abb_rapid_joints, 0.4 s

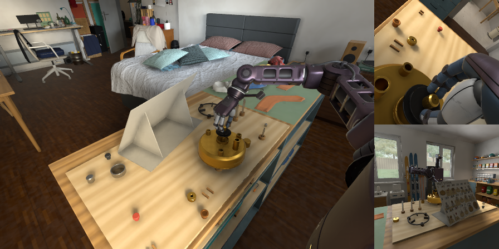R joints 105 65 -109 93 128 -64 -63, 471 -242 164, 0 -1 -100, 16 99 -1, 22, tips 12 22 104, 20 57 105, 5 57 105, -9 34 55, -18 32 50. Torso joints 683. Base. Camera 179 257 573, 57 -58 -58, -72 -70 -1
MoveAbsJ [105.1,64.7,-108.9,93.4,128.1,-64.5,-62.8], vmax, fine, tool0;
g_MoveTo 22.0;
Set_thumb [12.3,22.3,104.1];
Set_index [20.0,56.6,105.2];
Set_middle [5.2,57.1,104.6];
Set_ring [-8.5,33.5,55.1];
Set_little [-18.1,32.5,49.6];
Set_torso [683.4];
Set_base [0.0,0.0,0.0];

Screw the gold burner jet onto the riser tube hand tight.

MoveAbsJ [102.4,57.3,-107.2,82.3,134.4,-80.3,-87.0], vmax, fine, tool0;
g_MoveTo 22.1;
Set_thumb [12.4,22.3,104.1];
Set_index [20.0,56.2,105.2];
Set_middle [4.7,57.2,104.7];
Set_ring [-8.5,33.5,54.6];
Set_little [-17.7,32.5,48.9];
Set_base [-0.1,-0.1,0.0];
